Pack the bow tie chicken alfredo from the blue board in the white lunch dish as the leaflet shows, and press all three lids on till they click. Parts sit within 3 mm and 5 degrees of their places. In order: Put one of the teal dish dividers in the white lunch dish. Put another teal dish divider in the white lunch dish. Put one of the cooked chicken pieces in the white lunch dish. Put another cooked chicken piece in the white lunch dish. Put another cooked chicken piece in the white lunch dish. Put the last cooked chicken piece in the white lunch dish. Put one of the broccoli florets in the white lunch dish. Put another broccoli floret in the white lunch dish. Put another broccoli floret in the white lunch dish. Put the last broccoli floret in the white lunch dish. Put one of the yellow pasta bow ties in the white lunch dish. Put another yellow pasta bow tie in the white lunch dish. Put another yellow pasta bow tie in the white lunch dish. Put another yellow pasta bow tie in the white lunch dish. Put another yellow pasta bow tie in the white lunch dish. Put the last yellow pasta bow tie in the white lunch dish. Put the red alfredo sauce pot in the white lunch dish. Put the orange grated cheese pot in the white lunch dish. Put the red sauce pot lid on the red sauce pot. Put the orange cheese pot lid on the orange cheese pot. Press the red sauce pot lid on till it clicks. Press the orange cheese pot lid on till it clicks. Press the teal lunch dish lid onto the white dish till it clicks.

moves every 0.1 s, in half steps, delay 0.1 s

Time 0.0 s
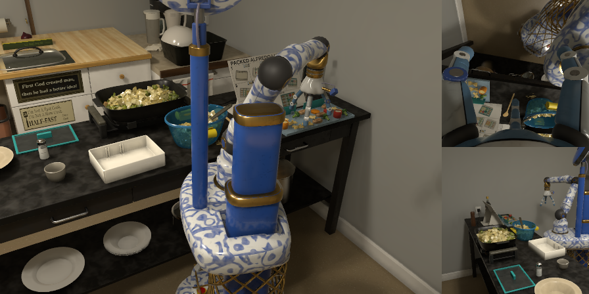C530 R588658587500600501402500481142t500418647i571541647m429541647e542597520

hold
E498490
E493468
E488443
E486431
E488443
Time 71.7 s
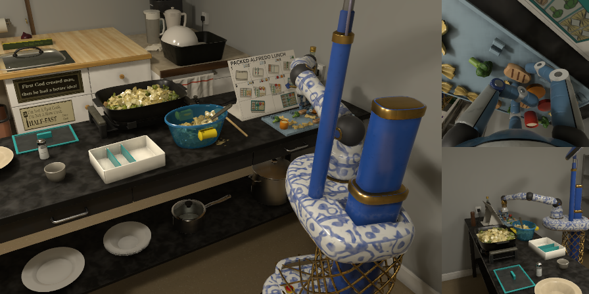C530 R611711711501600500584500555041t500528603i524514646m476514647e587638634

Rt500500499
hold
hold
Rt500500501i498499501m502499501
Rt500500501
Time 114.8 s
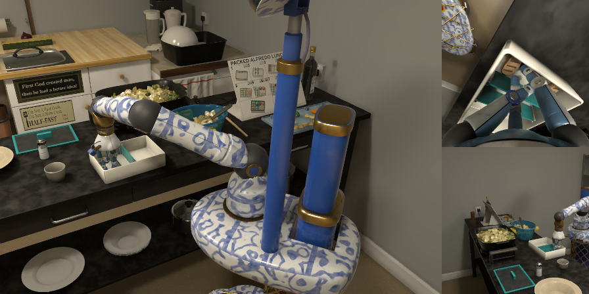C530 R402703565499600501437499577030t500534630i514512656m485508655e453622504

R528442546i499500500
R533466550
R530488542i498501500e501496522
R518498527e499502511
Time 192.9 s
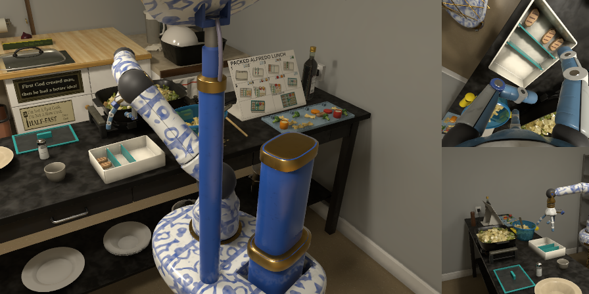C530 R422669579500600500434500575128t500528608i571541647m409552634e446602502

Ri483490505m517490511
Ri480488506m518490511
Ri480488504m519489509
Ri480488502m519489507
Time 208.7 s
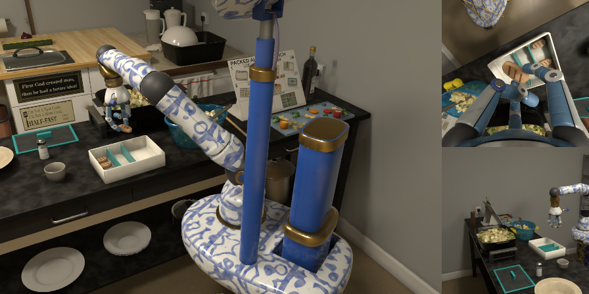C530 R416668570512599495407513535033t500529603i520511648m481510648e460606509

R466554500505440519500
R467554501503438521500e505494497
R468554504500438521500e502498507
R468554504498438522500e502502520
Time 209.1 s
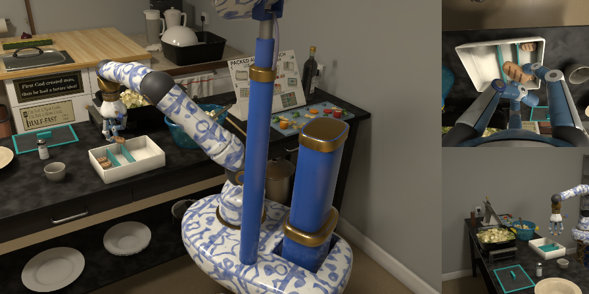C530 R408681570497600499401497486033t500529603i520511648m481510648e460605509

R465556505496440520500
R465558505495444519500
R471548504494458513500
R479534503495474509500
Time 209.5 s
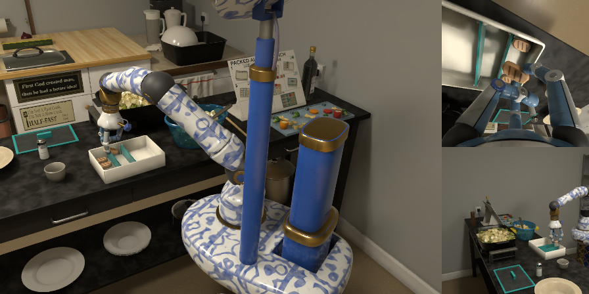C530 R401692571487599493413486452033t500529603i520511648m481510648e459609516

R489518501498486506500
hold
hold
hold
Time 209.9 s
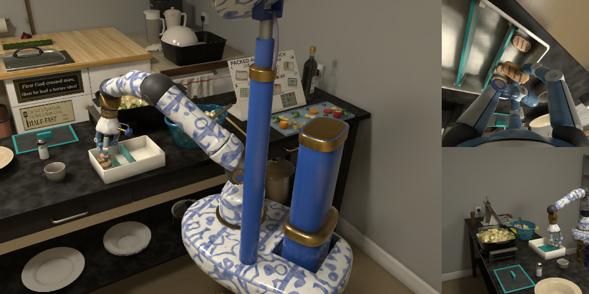C530 R399695571485598490418482445033t500529603i520511648m481510648e459610518

hold
hold
hold
R498500499
hold
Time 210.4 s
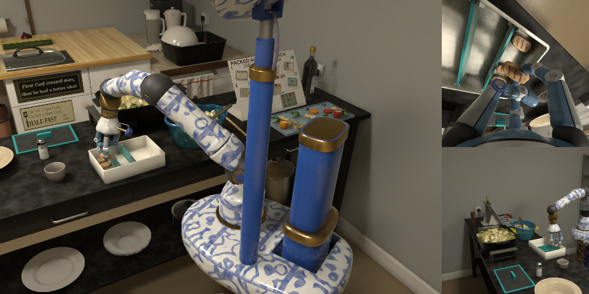C530 R399695571485598490418482445033t500529603i520511648m481510648e459610517

hold
hold
R498528499
R498556499
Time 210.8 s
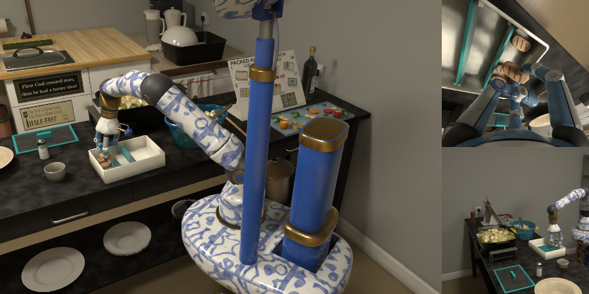C530 R399695571485598490418482445033t500529603i520511648m481510648e458611518

R498562499
R500548500e486520501
R502532501
R500522500
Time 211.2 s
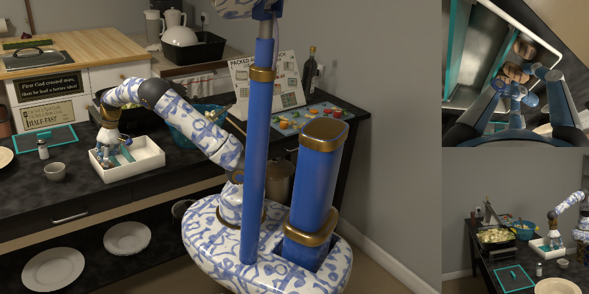C530 R398707571485598490418482445033t500529603i520511648m481510648e455615519

hold
hold
R500500500
hold
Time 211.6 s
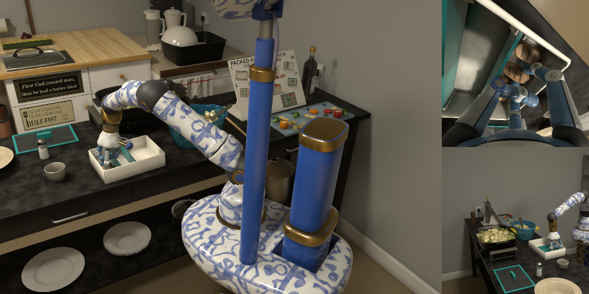C530 R398709571485598490418482445033t500529603i520511648m481510648e455616519

hold
hold
Rt500500499i502502499m498501500
hold
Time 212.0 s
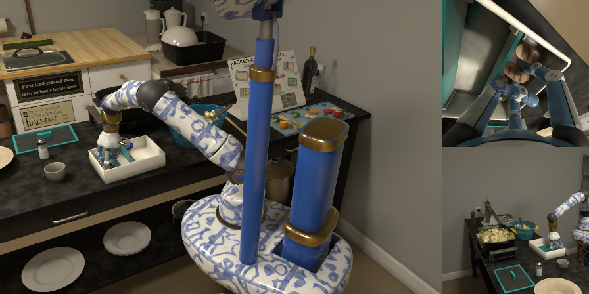C530 R398709571485598490418482445034t500529602i521511648m480510648e455616519

Ri501503499
Rm498501499
Rt500500501i500500499m498502499
Rt500499500i500499500
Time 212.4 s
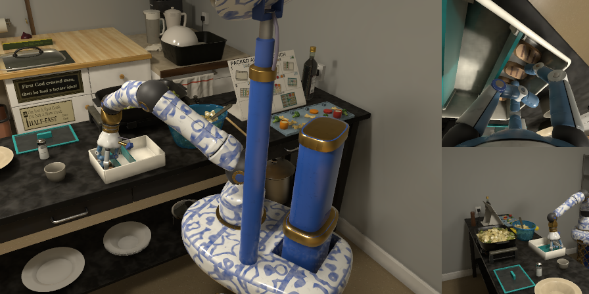C530 R398709571485598490418482445037t500528602i522513647m477513647e455616519

Rm498502499
Ri500499500m498502499
Rt500500501m498502500
Rm497502500
Rm496502500
hold
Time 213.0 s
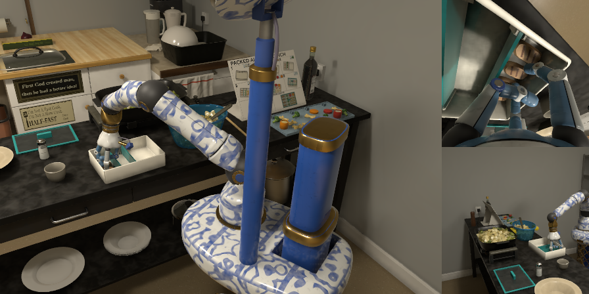C530 R398709571485598490418482445040t500528603i522513646m474515647e455616519

R500494500
R500472500
R496446502501500498500
R478434508507500488500
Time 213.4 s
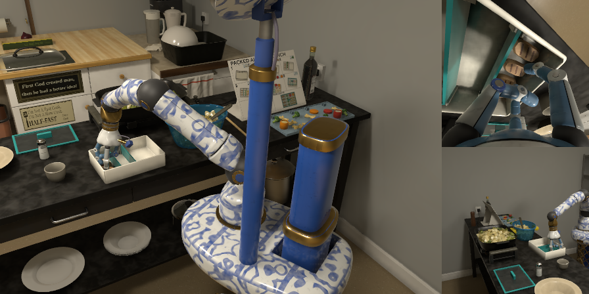C530 R398704571485598491418483445041t500528603i522513646m472516646e456613518

R462442515514500478500
R457464517514500478500
R467484514508502484500
R482494509
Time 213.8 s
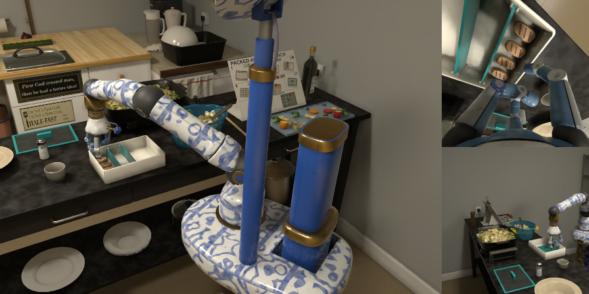C530 R391695574499600499417499445041t500528603i522512646m472516646e451623520

R493500502501500498500
hold
hold
hold
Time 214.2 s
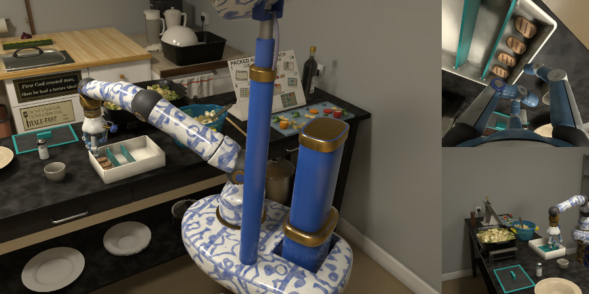C530 R390695574500600500417500445041t500528603i522512646m472516646e450624520

R522500505500522500500
R544500510501546498500
R552498512503562500500e508470472
R552500512503568500500e506476474
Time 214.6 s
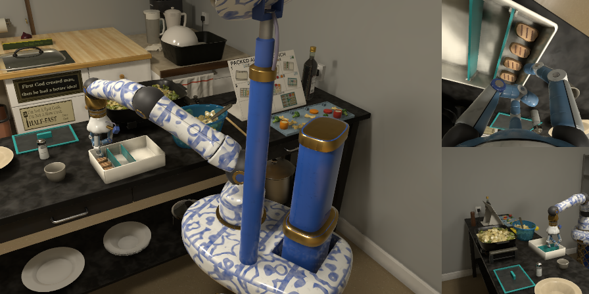C530 R397695576500600500405500470041t500528603i522512646m472516646e452619517

R549500513501570498500e507482480
R548500514501570498500e506486484
R549502513501568498500e503488484
R551504511501564498500
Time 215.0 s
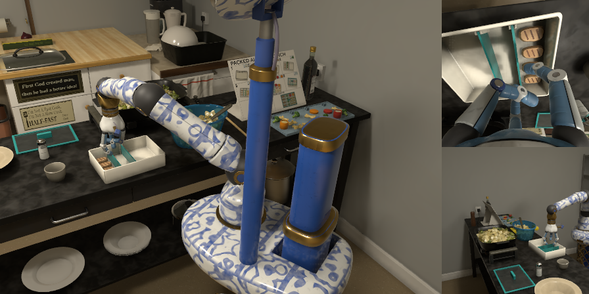C530 R408695579500600501402500521041t500528603i522512646m472516646e453616513

R542510509501548498500
R532516509501528498500
R516512506501512498500
R506504502
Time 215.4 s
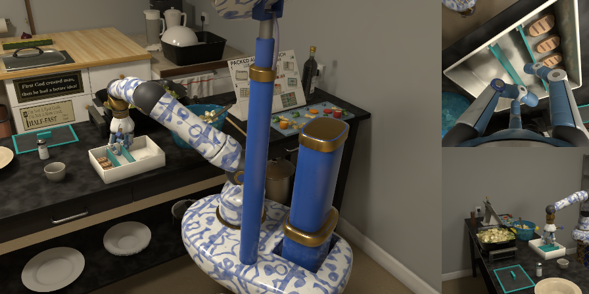C530 R414698581501600502410500544041t500528603i522512646m472516646e454614512

R501500498
hold
hold
hold
Ri513508501m485509501
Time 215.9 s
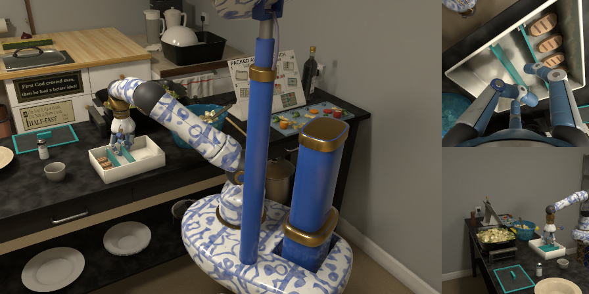C530 R415698581501600502410500544041t500528603i522512646m472516646e454614512

Ri519511503m481511502
Ri519511503m481511501
Ri519511501m481511499
Ri519511499m481511497
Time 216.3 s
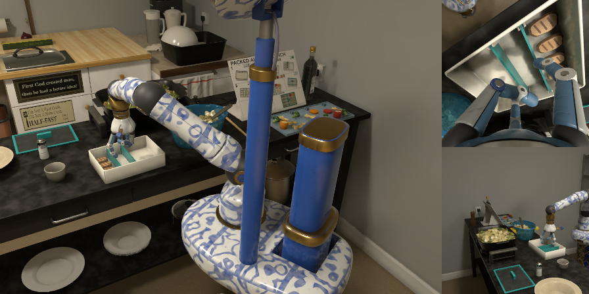C530 R414698581501600502410500544078t500528603i545526650m448530648e454614512

Ri516509499m481511496
Ri512507499m481511494
Ri509505499m484509494
Ri508504499m487507495
